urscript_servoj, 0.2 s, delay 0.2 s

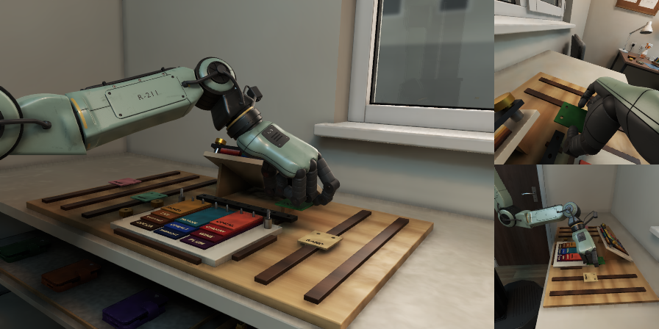R joints 33 13 92 -32 -76 82, 529 -407 71, 35 -12 -93, -31 -95 1, 29, tips 22 23 130, 22 89 131, 8 54 77, -14 50 70. Torso joints 700. Camera -167 -533 277, 93 31 -20, 32 -95 3
servoj([0.5806, 0.2204, 1.6046, -0.5536, -1.3186, 1.4356])
rq_move(190)
set_thumb([0.022, 0.023, 0.130])
set_index([0.022, 0.089, 0.131])
set_middle([0.008, 0.054, 0.077])
set_ring([-0.014, 0.050, 0.070])
set_torso([0.700])

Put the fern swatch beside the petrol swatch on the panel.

servoj([0.4137, 0.0828, 1.7794, -0.6211, -1.4383, 1.5518])
rq_move(225)
set_thumb([0.022, 0.027, 0.129])
set_index([0.023, 0.085, 0.130])
